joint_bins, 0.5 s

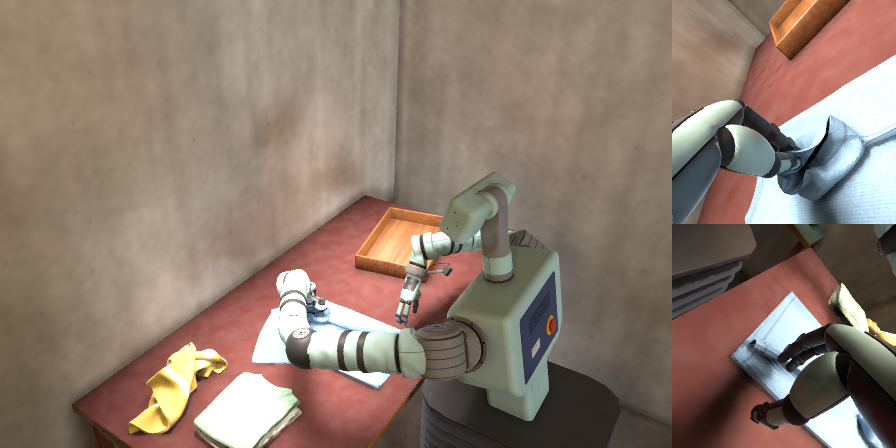R joints 49 59 -39 136 106 -83 9, 345 -99 62, 0 0 -100, 0 100 0, 50, tips 13 8 105, 18 71 105, 3 71 105. L joints 82 40 -67 75 108 -51 -9, 617 11 49, 6 -12 -99, -39 91 -13, 0, tips 13 -36 105, 19 -42 105, 4 -39 105. Torso joints 177. Base. Camera -288 1127 1151, 51 -70 -50, -82 -58 -2

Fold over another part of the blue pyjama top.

129 128 128 128 128 128 129 159 128 128 128 128 128 128 128 128 128 145 134 119 139 126 130 155 0 128 128 128 128 128 128 128 128 128 127 128 128 128
